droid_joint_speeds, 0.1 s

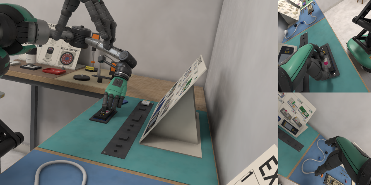R joints 117 55 -67 112 -98 100 -127, 480 -189 307, 0 0 -100, 100 0 0, 96, tips 15 -12 123, 21 106 124, 4 106 125, -13 107 122, -28 104 102. L joints 97 57 -96 96 122 -68 -56, 467 169 15, -16 3 -99, -1 100 3, 21, tips 17 -22 106, 17 -72 108, 6 -43 74, -10 -40 66, -21 -39 60. Torso joints 208. Base. Camera 666 -713 359, -9 96 -27, 98 13 14

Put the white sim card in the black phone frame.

[0.00, -0.01, 0.00, 0.00, 0.00, 0.00, 0.00, 0.00, 0.000, 0.000, 0.000, 0.000, 0.000, 0.000, 0.000, 0.000, 0.000, 0.000, 0.000, 0.000, 0.000, 0.000, 0.000, 0.07, 0.30, 0.07, 0.05, -0.09, 0.20, 0.44, 0.75, 0.000, 0.000, 0.000, 0.000, 0.000, 0.000, 0.000, 0.000, 0.000, 0.000, 0.000, 0.000, 0.000, 0.000, 0.000, 0.000, 0.000, 0.000, 0.00]
